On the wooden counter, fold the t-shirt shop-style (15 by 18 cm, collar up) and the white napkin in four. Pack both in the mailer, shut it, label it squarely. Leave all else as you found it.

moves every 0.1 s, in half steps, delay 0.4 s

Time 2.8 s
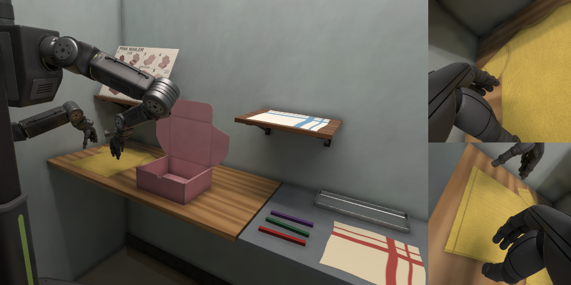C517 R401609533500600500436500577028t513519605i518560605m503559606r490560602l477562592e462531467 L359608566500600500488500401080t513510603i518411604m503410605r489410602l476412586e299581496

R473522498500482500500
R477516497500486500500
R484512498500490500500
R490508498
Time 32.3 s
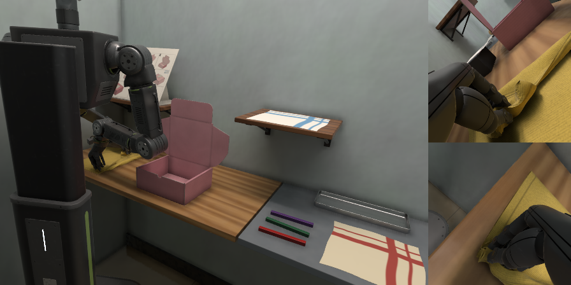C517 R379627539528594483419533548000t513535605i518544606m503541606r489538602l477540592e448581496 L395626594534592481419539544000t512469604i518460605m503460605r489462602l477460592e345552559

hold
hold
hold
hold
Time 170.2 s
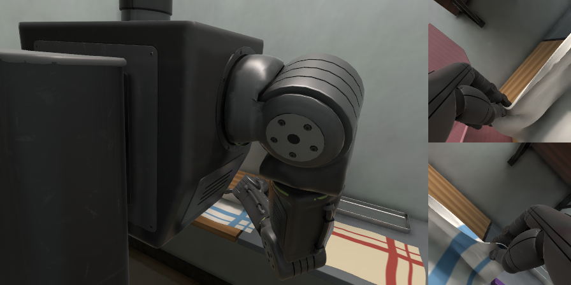C517 R546614467521587545537450578000t513538602i519542606m503537605r489538602l477540592e541580355 L507614489520586547445549433000t510459603i519457606m503456607r489462602l476461592e419570423

R476528458 L476528458
R478528459 L475528460
R478528459 L475528460
R478530459 L475528460
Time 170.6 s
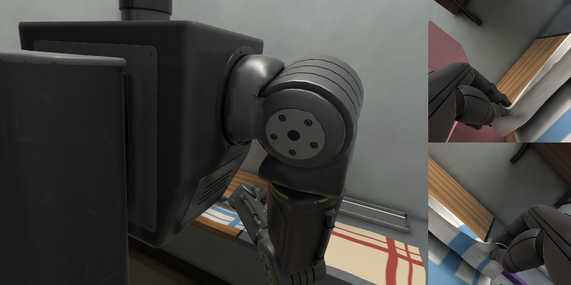C517 R542618461521587545537450578000t513538602i519542606m503537605r489538602l477540592e539582349 L503618483520586547445549433000t510459603i519457606m503456607r489462602l476461592e415572419

R479528461 L477528462
R482526465 L480526464
R486520471 L484522472
R489516478 L489516478
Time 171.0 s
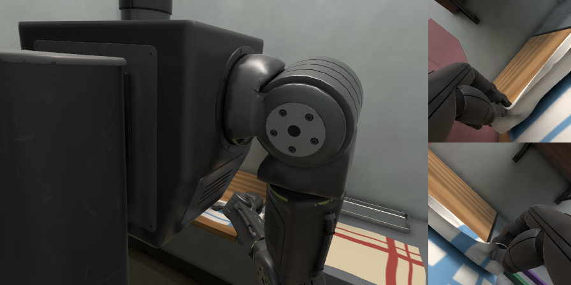C517 R539622454521587545537450578000t513538602i519542606m503537605r489538602l477540592e537585344 L500622477520586547445549433000t510459603i519457606m503456607r489462602l476461592e412574415

R493510486
hold
L497502497
hold
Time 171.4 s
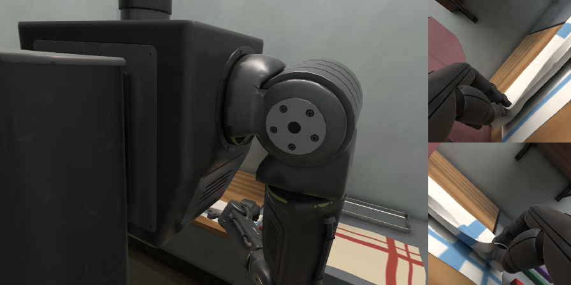C517 R536626449521587545537450578000t513538602i519542606m503537605r489538602l477540592e535586339 L497626472520586547445549433000t510459603i519457606m503456607r489462602l476461592e409575410

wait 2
R500502496 L497502497
R497504492497498501500 L496504494497500501500
R495506487495498502500 L494506489495500502500
R491506485492500503500 L491506485492498503500
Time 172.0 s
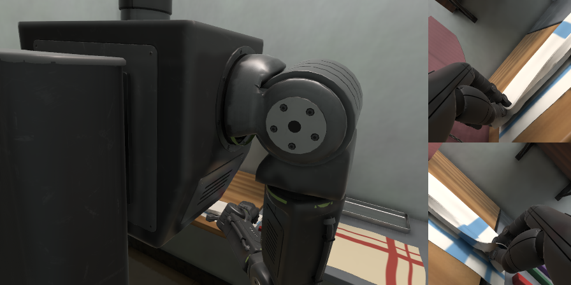C517 R535627448521587545537450578000t513538602i519542606m503537605r489538602l477540592e534587338 L496627471520586547445549433000t510459603i519457606m503456607r489462602l476461592e408576409

R491506485492500503500 L490506487492498503500
R492506488 L492504488
L494504493496500500500
R498504495497500501500
hold
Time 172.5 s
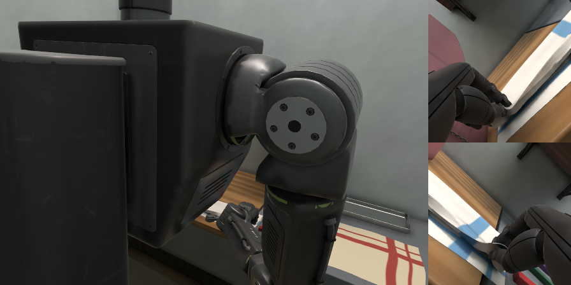C517 R535627447520588544537452580000t513538602i519542606m503537605r489538602l477540592e535587337 L495628470519587545445547431000t510459603i519457606m503456607r489462602l476461592e408575409

hold
hold
hold
R501500498t505530480i496477487m501492494r500502500l499502500 L499500497t508468477i496523487m502514491r500498500l500498500
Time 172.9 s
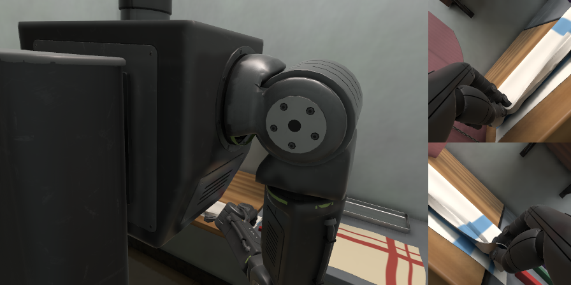C517 R534628446519589541538454581000t513538602i519542606m503537605r489538602l477540592e534587336 L494628469518589543445545430000t510459603i519457606m503456607r489462602l476461592e407575409

R502498496t502513493i498492496m500505499r500507500l498508501 Lt505488493i498506497m501500497r499490501l498490501
R500496496t500488501i500511500m500516501r499520501l498517501 L499498497499500502500t503514501i499488500m501490498r499483501l498480501
R500496496499500502500t499479502i500518500m500525502r499520500l499520500 L499496497t503525502i499486499m501484498r500478501l500482500
R498496495497500501500t499476503i499520499m500520500r500514500l501515499e511500500 L500494496t504528502i499480499m501486498r501486499
R498494495t500486501i499511499m500510499r501507499 L499492493497500501500t501517501i499488500r501493499l501493499
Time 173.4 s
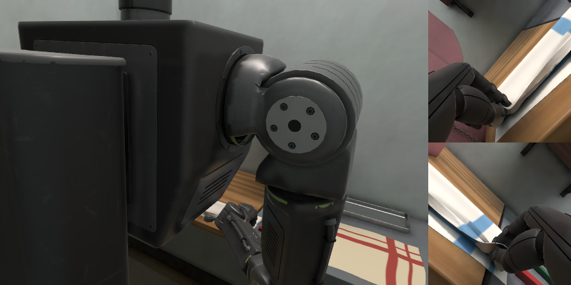C517 R533628446519589541538455581000t513538602i519542606m503537605r489539602l477540592e534587336 L494628469518589542445545430000t510459603i519457606m502456607r489461602l477460592e406575409

R495492491497498501500l501503499 L496492490t500507500i500495500m500497500l501496499
R493492486497498501500i500499500 L493492486497500503500
R488492478497498501500 L490492481l501499500e482488506
R484490472497496503500t500501500 L486488475497502503500t500499500
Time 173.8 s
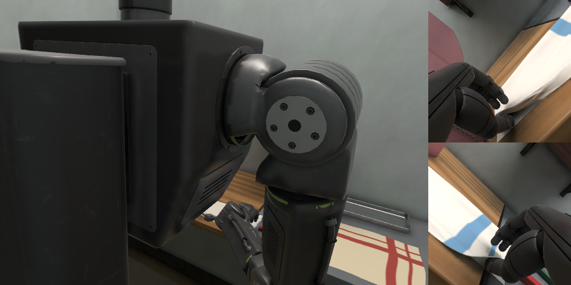C517 R534627445519590540538455581025t513522604i518559606m503560606r489559603l475560593e535587336 L494627468517589542444544430023t513478604i518443605m503441605r489440603l476441592e406574409

R484488472495496502500 L485488472
R486486475495494502500 L484486472495502502500
R493482480495492502500 L485482474495504502500
R498478484492488503500 L484478476494504504500
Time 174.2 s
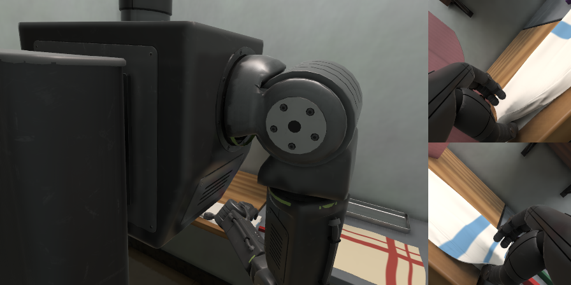C517 R532626444518590539538457582034t513516604i517562605m503562605r490562602l476563592e536587335 L493626467516590541444542429034t513484604i518438605m503438605r489438602l477437592e404573410

R503472486490482504500 L480470479491506505500
R507466488488476504500 L477464482490506504500
R510462487485470505500 L474458485488506504500
R512458487485468505500 L471456486488506504500
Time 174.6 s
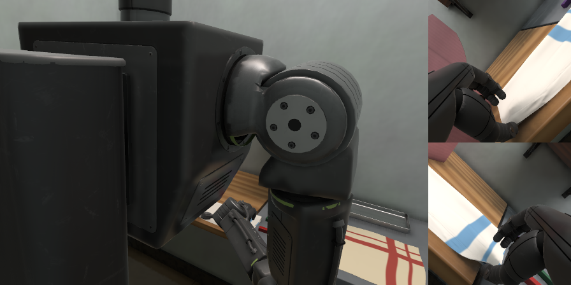C517 R530624440516591537536460584032t513517604i517562605m503562605r490562602l476563592e537588331 L491624463516591539443540429033t513483604i518438605m503438605r489438602l477436592e401571411

R512458486483466504500 L470454488487508505500
R514458486483466504500 L471454490487508505500
R514460486484468502500 L473458493488508504500
R513464488486470503500 L476462495490506504500
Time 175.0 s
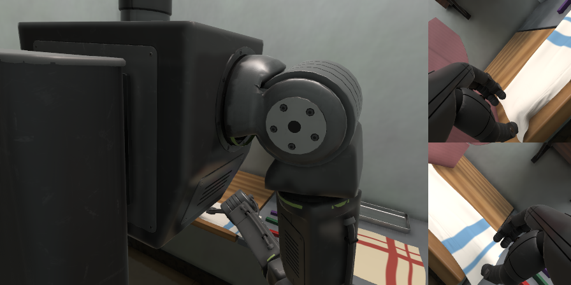C517 R531619438510594533527465590032t513517604i517562605m503562605r490562602l476563592e545586331 L488619460515593534440536429033t513483604i518438605m503438605r489438602l477436592e395566413

R510472491488476502500 L481470494492504503500
R507480494493482501500 L487478495495504502500
R504490495496490500500 L493488497
R502496496
